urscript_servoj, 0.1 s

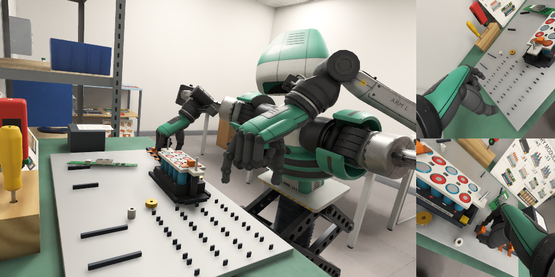R joints 118 60 -87 134 66 -85 75, 480 -139 41, 0 -1 -100, 100 0 0, 14, tips 15 27 125, 15 67 125, 7 43 74, -10 40 66, -22 40 59. L joints 129 78 -83 117 94 -78 21, 510 270 148, 0 1 -100, -94 34 0, 53, tips 16 -1 125, 15 -93 125, 6 -43 74, -10 -41 66, -22 -39 59. Torso joints 121. Base. Camera 821 587 313, -54 -81 -24, -84 52 13
servoj([2.0547, 1.0528, -1.5234, 2.3471, 1.1560, -1.4852, 1.3038]) # right
rq_move(219) # right
set_thumb([0.015, 0.027, 0.125]) # right
set_index([0.015, 0.067, 0.125]) # right
set_middle([0.007, 0.043, 0.074]) # right
set_ring([-0.010, 0.040, 0.066]) # right
set_little([-0.022, 0.040, 0.059]) # right
servoj([2.2547, 1.3585, -1.4509, 2.0358, 1.6332, -1.3681, 0.3697]) # left
rq_move(115) # left
set_thumb([0.016, -0.001, 0.125]) # left
set_index([0.015, -0.093, 0.125]) # left
set_middle([0.006, -0.043, 0.074]) # left
set_ring([-0.010, -0.041, 0.066]) # left
set_little([-0.022, -0.039, 0.059]) # left
set_torso([0.121])
set_base([0.000, 0.000, 0.0000])

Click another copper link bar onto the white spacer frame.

rq_move(237) # right
set_thumb([0.015, 0.032, 0.125]) # right
set_index([0.015, 0.063, 0.125]) # right
set_middle([0.007, 0.044, 0.074]) # right
set_little([-0.021, 0.039, 0.059]) # right
rq_move(113) # left
set_thumb([0.016, -0.001, 0.124]) # left
set_index([0.015, -0.094, 0.125]) # left
set_middle([0.006, -0.043, 0.075]) # left
set_little([-0.021, -0.039, 0.059]) # left
set_base([0.000, 0.000, 0.0002])
